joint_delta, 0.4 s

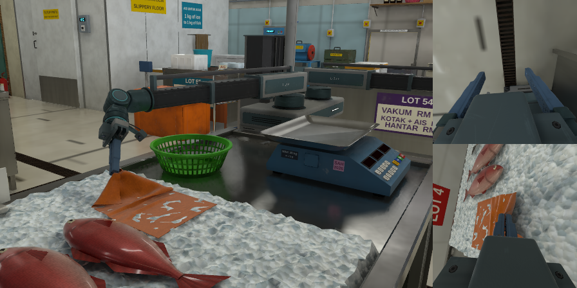R joints 100 234 223 51 -62 -8, 45 -1153 854, 59 -58 -56, -69 0 -72, 2. L joints 0 153 189 0 -90 0, 792 169 751, 0 0 -100, 0 -100 0, 80. Torso joints 500. Camera 776 -1746 1168, -56 79 -26, 81 58 1

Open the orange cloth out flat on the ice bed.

R485495495308567489498
